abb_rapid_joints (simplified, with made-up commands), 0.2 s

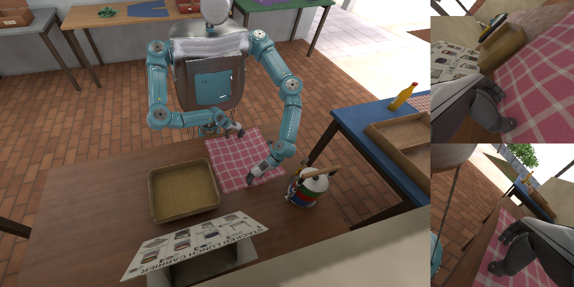R joints 71 16 -108 110 41 -43 26, 290 75 815, 1 0 -100, 10 99 0, 50, tips 14 14 124, 21 79 125, 4 78 125. L joints 79 18 -105 48 129 -43 -68, 578 90 814, 0 0 -100, -24 97 0, 49, tips 15 -14 124, 21 -78 125, 4 -78 125. Torso joints 324. Base. Camera 958 -230 1664, -59 17 -79, 27 96 1
T_ROB_R: MoveAbsJ [71.0,15.9,-108.0,110.1,41.3,-42.7,26.4], v10, fine, tool0;
T_ROB_R: g_MoveTo 50.1;
T_ROB_R: Set_thumb [14.0,13.5,124.4];
T_ROB_R: Set_index [21.3,78.9,125.1];
T_ROB_R: Set_middle [3.7,78.5,125.0];
T_ROB_L: MoveAbsJ [79.2,17.6,-104.8,47.8,129.3,-42.7,-67.6], v10, fine, tool0;
T_ROB_L: g_MoveTo 49.3;
T_ROB_L: Set_thumb [15.0,-13.8,124.1];
T_ROB_L: Set_index [20.7,-78.4,124.9];
T_ROB_L: Set_middle [3.9,-77.9,124.7];
Set_torso [324.4];
Set_base [0.0,0.0,0.0];

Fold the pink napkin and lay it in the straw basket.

T_ROB_R: MoveAbsJ [70.7,16.2,-108.2,109.7,41.5,-41.9,26.1], v20, fine, tool0;
T_ROB_R: g_MoveTo 50.4;
T_ROB_R: Set_thumb [16.0,14.5,124.4];
T_ROB_R: Set_index [21.3,79.3,125.2];
T_ROB_R: Set_middle [4.7,80.5,125.0];
T_ROB_L: MoveAbsJ [78.9,17.3,-104.8,47.2,129.3,-42.8,-67.9], v20, fine, tool0;
T_ROB_L: g_MoveTo 50.3;
T_ROB_L: Set_thumb [15.0,-14.3,124.1];
T_ROB_L: Set_index [21.7,-79.4,125.9];
T_ROB_L: Set_middle [3.8,-80.1,125.6];
Set_base [0.1,0.2,0.0];
